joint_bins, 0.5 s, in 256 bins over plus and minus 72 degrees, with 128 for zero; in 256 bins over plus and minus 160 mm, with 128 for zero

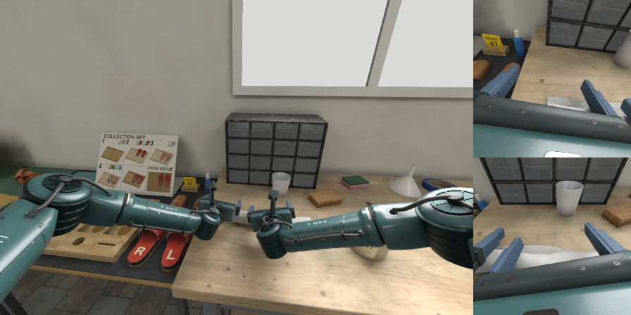R joints 92 10 -122 87 12 -69 -76, 642 -29 57, 95 -1 -30, 6 -97 22, 109. L joints 90 26 -122 86 4 -53 -71, 678 139 39, 94 -1 -33, -5 -99 -10, 110. Torso joints 400. Base. Camera 118 12 463, 91 12 -40, 14 -99 0

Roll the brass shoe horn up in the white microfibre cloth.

124 122 129 105 129 144 124 254 134 132 126 141 130 121 128 255 129 128 128 128
